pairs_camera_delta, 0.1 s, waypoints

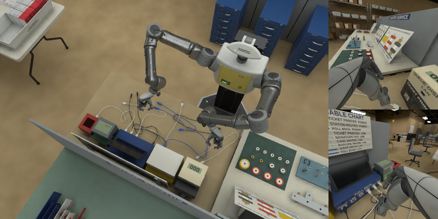R -129 6 1794, 7 84 54, -100 6 3, 13, tips 16 30 122, 18 72 123, 7 47 80, -11 43 71. L 316 246 1691, -28 83 48, -88 -42 22, 12, tips 16 -31 122, 18 -71 123, 7 -47 80, -11 -43 71. Base. Camera 1838, -5 -43 -90

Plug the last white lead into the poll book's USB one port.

R: position x=+0 y=+0 z=+0 rotation rx=-0.2 ry=+0.0 rz=+0.3 grip=+1 thumb thumb_x=+0 thumb_y=+0 thumb_z=+0 index index_x=+0 index_y=+0 index_z=+0 middle middle_x=+0 middle_y=+0 middle_z=-1 ring ring_x=+0 ring_y=+1 ring_z=-1 | L: position x=+0 y=+0 z=+0 grip=+1 thumb thumb_x=+0 thumb_y=+0 thumb_z=+0 index index_x=+0 index_y=+0 index_z=+0 middle middle_x=+0 middle_y=+0 middle_z=+0 ring ring_x=-1 ring_y=+0 ring_z=+0 | base forward=+0 left=+25 turn_left=+0.0
